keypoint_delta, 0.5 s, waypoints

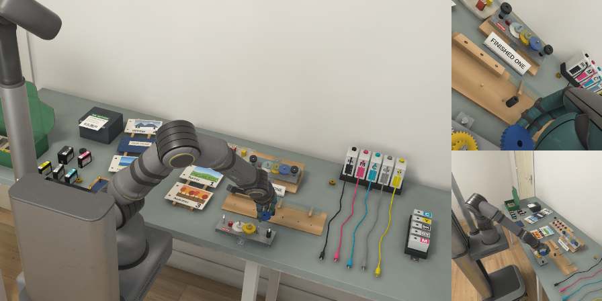R 187 1085 1269, 0 100 0, 55 0 83, 28, tips 13 18 104, 20 59 105, 6 59 105. Base. Camera 1166, 4 56 83, 100 -7 0

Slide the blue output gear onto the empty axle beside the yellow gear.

R491510495509500512493500488t501511498i499494499m500494498 B500500500
